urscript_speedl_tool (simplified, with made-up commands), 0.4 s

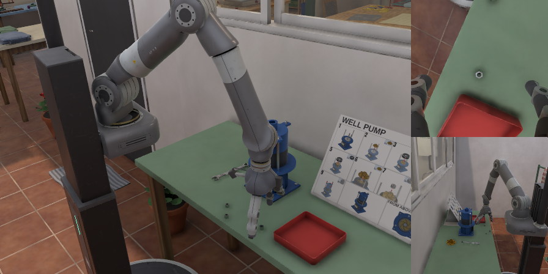R 114 832 1067, 0 100 0, 44 1 90, 149, tips 0 -88 177, 30 124 157, 0 85 179, -30 123 159. Camera 891, -4 45 89, 100 8 0

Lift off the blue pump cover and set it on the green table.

speedl(in_tool([0.017, 0.080, -0.196, -0.01, -0.01, 1.31]), a=5)
rq_move(59)
set_thumb([0.000, 0.023, 0.001])
set_index([0.000, 0.000, 0.000])
set_middle([0.000, -0.038, 0.000])
set_ring([0.000, 0.000, 0.000])
